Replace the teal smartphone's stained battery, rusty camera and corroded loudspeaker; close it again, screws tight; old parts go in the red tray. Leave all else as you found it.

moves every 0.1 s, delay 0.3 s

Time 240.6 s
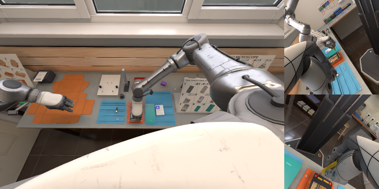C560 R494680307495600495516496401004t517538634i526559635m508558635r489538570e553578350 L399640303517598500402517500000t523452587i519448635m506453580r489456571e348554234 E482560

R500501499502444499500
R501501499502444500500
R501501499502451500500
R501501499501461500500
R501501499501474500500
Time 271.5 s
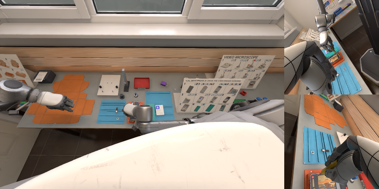C560 R479676308500600505417497555004t517538634i526559635m508558635r489538570e587637282 L399641303517598500402517500000t523452587i519448635m506453580r489456571e347554235 E482560

Re489513463
Re485514455
Re483512455
Re485508466
hold
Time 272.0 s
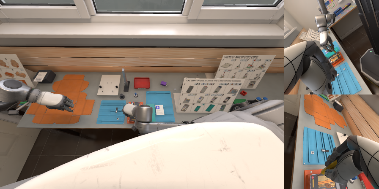C560 R479675308500600506417497555004t517538634i526559635m508558635r489538570e584641270 L399641303517598500402517500000t523452587i519448635m506453580r489456571e347554235 E482560

hold
R502500500
hold
hold
R501499498500505500500
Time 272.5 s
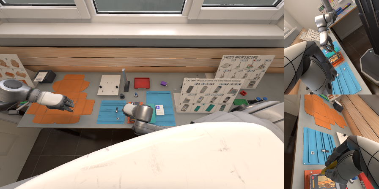C560 R479675308500600506417497555004t517538634i526559635m508558635r489538570e580643261 L399641303517598500402517499000t523452587i519448635m506453580r489456571e348554235 E482560

R501499499500512500500
R501500499500519500500
R501501499500524500500e476505468
R501503498501521500500e482503481
R501505499501514500500e492501495
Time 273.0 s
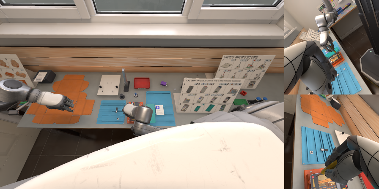C560 R479675308501600506424497565004t517538634i526559635m508558635r489538570e576644254 L399641303517598500402517500000t523452587i519448635m506453580r489456571e347554235 E482560

R501505500e499500504
R501503500500502500500e502500509
Re503501509
R501500500
hold
